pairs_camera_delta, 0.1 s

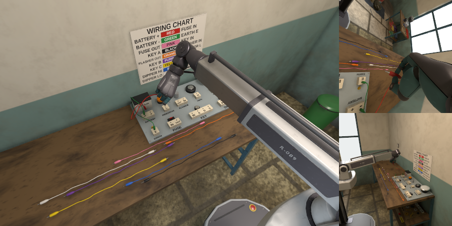R -29 -59 771, -41 47 78, -23 77 -59, 0, tips 17 37 104, 19 57 103, 7 32 70, -8 29 64, -17 31 56. Base. Camera 841, -3 -65 -76

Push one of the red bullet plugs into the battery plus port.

position x=-30 y=-39 z=-32 rotation rx=+1.1 ry=-0.3 rz=+7.2 thumb thumb_x=+1 thumb_y=+9 thumb_z=-5 index index_x=+2 index_y=-10 index_z=-6 middle middle_x=+0 middle_y=+0 middle_z=+1 ring ring_x=+0 ring_y=+0 ring_z=-1 little little_x=+0 little_y=+0 little_z=+1 | base forward=+0 left=+0 turn_left=+0.0
